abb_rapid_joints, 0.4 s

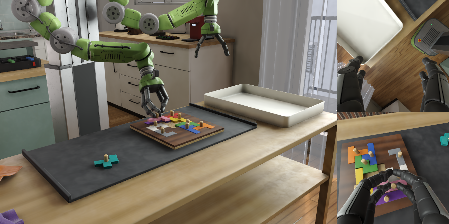R joints -37 -48 81 53 117 86 -42, 454 -104 77, 54 -33 -77, -48 -87 4, 0, tips 18 -6 146, 18 7 146, -18 15 147, -18 -10 148. L joints 38 -29 88 56 125 150 115, 401 408 216, 9 -7 -99, -85 -52 -4, 126, tips 18 74 147, 18 -74 147, -18 -74 147, -18 74 147. Torso joints 783. Base. Camera 1186 -1064 484, -55 77 -32, 82 58 -2
T_ROB_R: MoveAbsJ [-36.6,-48.4,80.7,52.7,116.9,86.0,-42.3], vmax, fine, tool0;
T_ROB_R: g_MoveTo 0.0;
T_ROB_R: Set_thumb [18.4,-5.9,146.2];
T_ROB_R: Set_index [18.4,6.9,145.9];
T_ROB_R: Set_middle [-18.4,14.7,147.4];
T_ROB_R: Set_ring [-18.4,-10.0,147.6];
T_ROB_L: MoveAbsJ [37.7,-28.5,87.9,56.1,125.3,150.2,114.7], vmax, fine, tool0;
T_ROB_L: g_MoveTo 126.1;
T_ROB_L: Set_thumb [18.4,74.0,146.6];
T_ROB_L: Set_index [18.4,-74.1,146.5];
T_ROB_L: Set_middle [-18.4,-74.1,146.5];
T_ROB_L: Set_ring [-18.4,74.1,146.5];
Set_torso [783.0];
Set_base [0.0,0.0,0.0];

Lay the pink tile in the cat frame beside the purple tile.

T_ROB_R: MoveAbsJ [-36.6,-48.1,80.2,52.5,117.0,85.7,-42.0], vmax, fine, tool0;
T_ROB_R: Set_thumb [18.4,-3.2,145.1];
T_ROB_R: Set_index [18.4,2.3,144.3];
T_ROB_R: Set_middle [-18.4,6.7,144.8];
T_ROB_R: Set_ring [-18.4,-2.0,144.7];
Set_base [-0.1,-0.1,0.0];
